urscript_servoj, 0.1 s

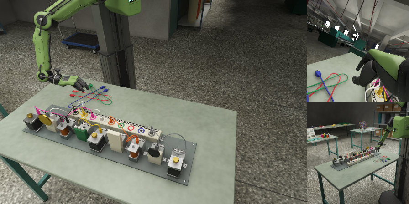R joints -56 54 62 74 40, 118 -436 119, 37 42 -83, 75 39 54, 11, tips 16 27 123, 16 64 124, 6 44 74, -10 40 65. Torso joints 865. Base. Camera 1028 -827 796, -51 56 -66, 74 67 -1
servoj([-0.9698, 0.9357, 1.0823, 1.2836, 0.6901])
rq_move(225)
set_thumb([0.016, 0.027, 0.123])
set_index([0.016, 0.064, 0.124])
set_middle([0.006, 0.044, 0.074])
set_ring([-0.010, 0.040, 0.065])
set_torso([0.865])
set_base([0.000, 0.000, 0.0000])

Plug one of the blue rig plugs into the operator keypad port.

servoj([-0.9877, 0.9156, 1.1447, 1.1671, 0.9178])
rq_move(229)
set_thumb([0.015, 0.024, 0.124])
set_index([0.015, 0.069, 0.125])
set_middle([0.006, 0.044, 0.075])
set_ring([-0.010, 0.040, 0.066])
set_base([0.000, 0.000, 0.0002])
